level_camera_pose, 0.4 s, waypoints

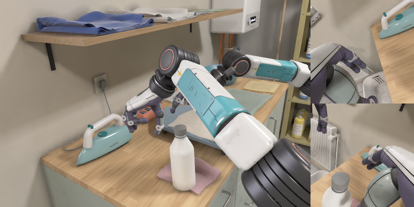R 94 355 744, -28 89 -37, -93 -15 35, 93, tips 15 -10 122, 24 104 119, 6 105 123, -9 31 78, -18 32 70. L -46 332 613, 0 100 0, 93 0 -37, 56, tips 15 -12 122, 24 -83 123, 6 -84 123, -8 -32 78, -18 -32 71. Camera 1459, -2 39 92, 100 5 0
R524589436472589463407485535093t500500500i500500500m500500500r500500500l500500500 L489583403500600500593500463056t500500500i500500500m500500500r500500500l500500500

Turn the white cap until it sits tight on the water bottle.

R533600444452562438416488552093m500501500r500500499l500500501 L497582411500600500600500502056t501500501i500499500r500501499
